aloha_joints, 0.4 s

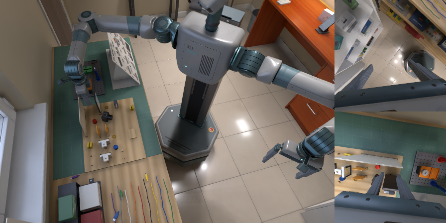R joints 69 77 -74 110 -96 87 78, 495 -497 909, 0 0 -100, -72 -70 0, 46. L joints 145 84 -129 113 101 -102 29, 433 532 1089, 0 0 -100, 0 -100 0, 128. Torso joints 710. Base. Camera 930 214 1928, -49 -23 -84, -48 87 5
[2.530, 1.463, -2.254, 1.981, 1.765, -1.784, 0.506, 1.00, 1.204, 1.342, -1.291, 1.916, -1.673, 1.527, 1.364, 0.36, 0.710, 0.000, 0.000, 0.000]

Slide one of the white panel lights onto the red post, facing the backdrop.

[2.531, 1.463, -2.253, 1.981, 1.766, -1.786, 0.506, 1.00, 1.272, 1.102, -1.346, 1.817, -1.713, 1.564, 0.853, 0.36, 0.709, 0.000, 0.000, 0.000]
